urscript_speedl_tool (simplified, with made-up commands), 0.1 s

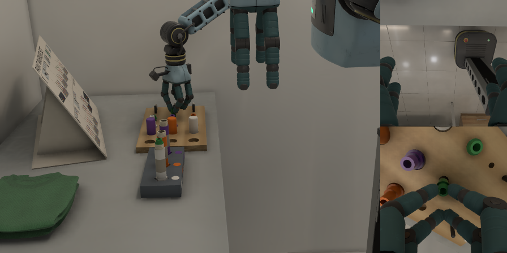R -58 503 1449, 0 100 0, -62 0 78, 8, tips 19 -13 130, 19 12 131, -19 6 130, -19 -5 130. L 80 183 686, 0 100 0, 2 0 100, 112, tips 19 66 131, 19 -66 131, -19 -66 131, -19 66 131. Base. Camera 560, -2 37 93, 100 4 0

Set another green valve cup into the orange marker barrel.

right: speedl(in_tool([0.078, -0.094, -0.132, 0.00, 0.00, 0.00]), a=5)
right: rq_move(255)
right: set_thumb([0.000, 0.000, 0.000])
right: set_index([0.000, 0.000, 0.000])
right: set_middle([0.000, 0.000, 0.000])
right: set_ring([0.000, 0.000, 0.000])
left: speedl(in_tool([0.000, 0.000, 0.000, 0.00, 0.00, 0.00]), a=5)
left: rq_move(0)
left: set_thumb([0.000, 0.000, 0.000])
left: set_index([0.000, 0.000, 0.000])
left: set_middle([0.000, 0.000, 0.000])
left: set_ring([0.000, 0.000, 0.000])
set_base([0.000, 0.000, 0.00])
